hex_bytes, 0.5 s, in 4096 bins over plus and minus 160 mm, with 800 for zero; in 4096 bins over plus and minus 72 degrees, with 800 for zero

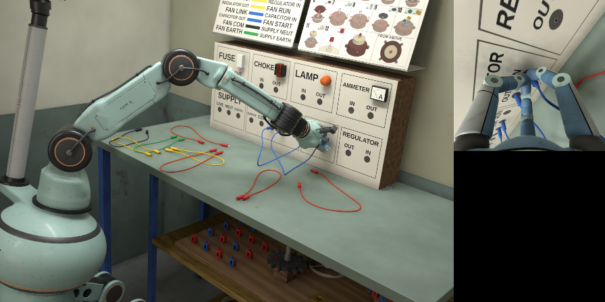R 358 536 1629, 61 50 61, -42 86 -28, 0, tips 0 -5 140, 10 -2 143, -10 -1 144. Base. Camera 630, 2 34 94, 100 -7 0

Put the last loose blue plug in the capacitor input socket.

8048077F2800800800D918007678478BE87C86D74289C866800800800
